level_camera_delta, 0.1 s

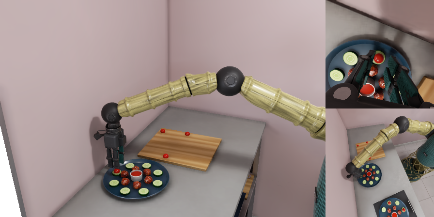R -210 790 1218, 0 100 1, 35 -1 94, 31. Base. Camera 1659, 0 41 91, 100 1 0

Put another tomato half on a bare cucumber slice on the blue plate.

R513491523500501500500 B500500500
